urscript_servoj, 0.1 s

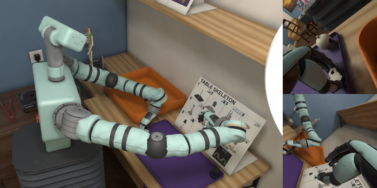R joints 76 62 -61 45 -63 113 54, 557 -300 263, 0 50 -87, 0 87 50, 25, tips 13 21 105, 17 58 105, 4 58 105. L joints 61 17 -53 67 129 -114 -55, 422 -4 16, 0 0 -100, 83 56 0, 29, tips 13 -16 104, 18 -57 105, 3 -57 105. Torso joints 293. Base. Camera -21 -1072 1059, 30 76 -57, 94 -35 2
servoj([1.3194, 1.0787, -1.0654, 0.7821, -1.1011, 1.9685, 0.9449]) # right
rq_move(175) # right
set_thumb([0.013, 0.021, 0.105]) # right
set_index([0.017, 0.058, 0.105]) # right
set_middle([0.004, 0.058, 0.105]) # right
servoj([1.0635, 0.2922, -0.9240, 1.1612, 2.2454, -1.9871, -0.9677]) # left
rq_move(165) # left
set_thumb([0.013, -0.016, 0.104]) # left
set_index([0.018, -0.057, 0.105]) # left
set_middle([0.003, -0.057, 0.105]) # left
set_torso([0.293])
set_base([0.000, 0.000, 0.0000])

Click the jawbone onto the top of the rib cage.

servoj([1.3198, 1.0783, -1.0656, 0.7810, -1.1014, 1.9693, 0.9443]) # right
set_thumb([0.013, 0.020, 0.105]) # right
servoj([1.0625, 0.2911, -0.9236, 1.1583, 2.2464, -1.9872, -0.9699]) # left
rq_move(212) # left
set_thumb([0.014, -0.030, 0.102]) # left
set_index([0.018, -0.049, 0.103]) # left
set_middle([0.003, -0.053, 0.104]) # left
set_base([0.000, 0.000, -0.0005])
